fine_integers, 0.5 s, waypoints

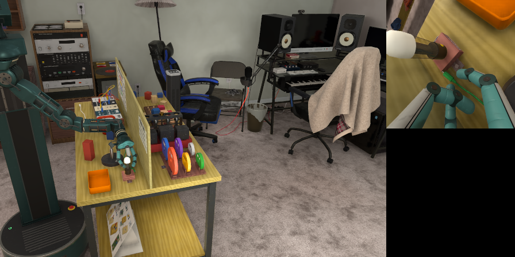R 489 436 853, 59 -4 -81, -81 5 -59, 32, tips 0 29 106, 19 11 153, -19 11 153. Base. Camera 1860 -68 1792, -75 49 -45, 54 84 3
48887,43580,85303,-18125,19199,-6278,3175,0,2910,10601,1885,1088,15281,-1876,1083,15253,0,0,0

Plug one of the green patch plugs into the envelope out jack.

49311,44571,84621,-18100,18751,-6480,3167,0,2900,10580,1900,1076,15219,-1838,1077,15240,3,0,-13
